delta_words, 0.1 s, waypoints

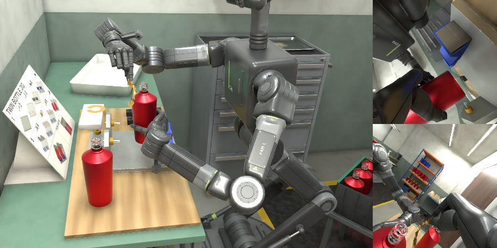R -159 423 1113, 24 82 -52, 34 -58 -74, 0, tips 14 41 125, 16 53 126, 6 44 68, -10 41 61, -21 40 55. L -117 612 1172, -66 11 74, -75 -2 -67, 70, tips 15 0 124, 22 -84 126, 5 -85 126, -12 -86 121, -26 -89 109. Base. Camera 762, 2 46 89, 100 -5 0

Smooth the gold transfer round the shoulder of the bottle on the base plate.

R right 15 up 23 near 6 tipaway 0t501506498i501494498m500500500r500500500l500500500 L right 2 up 6 near 3 tipnear 2 ccw 2 tipright 2 close 15t496445489i499530495m499517496r500509499l499503501 B500500500
